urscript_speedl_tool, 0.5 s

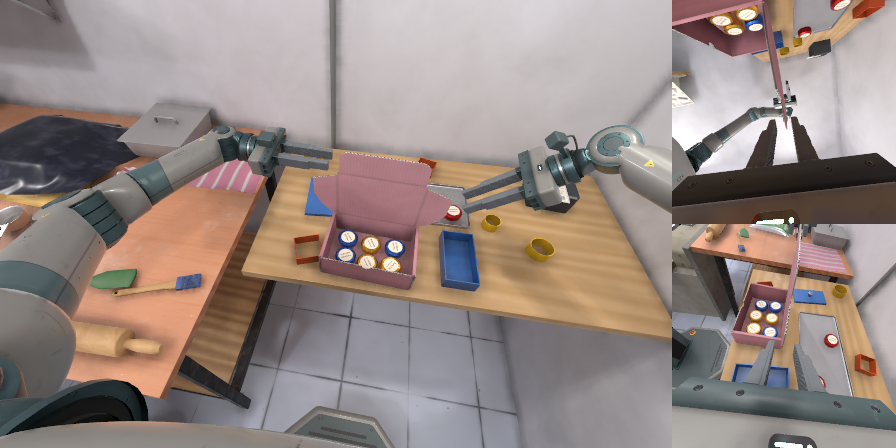R 313 501 472, -68 71 20, 23 -5 97, 35. L -25 442 549, 97 0 -23, 23 -5 97, 27. Base. Head 10 51. Camera 709, 0 78 63, 100 0 0

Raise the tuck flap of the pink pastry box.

speedl(in_tool([-0.001, 0.000, -0.001, 0.00, 0.00, 0.00]), a=5) # right
rq_move(185) # right
speedl(in_tool([-0.001, 0.000, 0.063, 0.00, 0.00, 0.00]), a=5) # left
rq_move(201) # left
set_base([0.000, 0.000, 0.000])
set_head([0.00, 0.00])
